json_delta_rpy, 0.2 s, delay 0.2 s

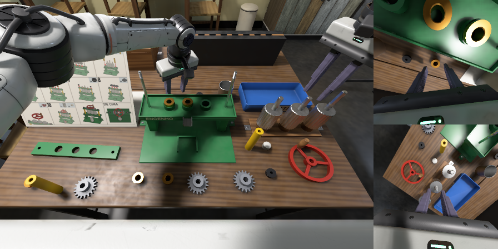R 481 -368 189, 0 0 -100, 86 50 0, 32. L 622 46 56, 20 11 -97, -50 86 0, 54. Base. Head 0 55. Camera 142 0 510, 57 0 -82, 0 -100 0

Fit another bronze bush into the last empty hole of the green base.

{"left": {"position": {"x": -1.8, "y": -0.8, "z": -13.9}}}
